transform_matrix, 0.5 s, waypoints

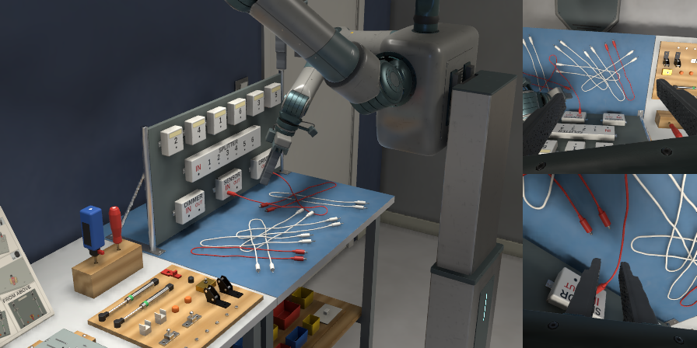R 534 33 1023, 30 21 -93, -58 82 0, 26. L 328 212 1469, 0 0 -100, -23 97 0, 128. Base. Camera -655 1761 1909, 53 -76 -38, -82 -57 -1
right matrix: -0.761 -0.576 0.299 0.534 -0.537 0.818 0.208 0.033 -0.364 -0.002 -0.931 1.023; gripper: 0.026
left matrix: -0.973 -0.233 -0.002 0.328 -0.233 0.973 0.002 0.212 0.001 0.002 -1.000 1.469; gripper: 0.128
base: 0.000 0.000 0.000

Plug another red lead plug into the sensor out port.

right matrix: -0.347 -0.928 0.131 0.554 -0.868 0.371 0.329 -0.014 -0.354 0.001 -0.935 0.986
left matrix: -0.973 -0.233 -0.001 0.327 -0.233 0.973 0.003 0.212 0.000 0.003 -1.000 1.469
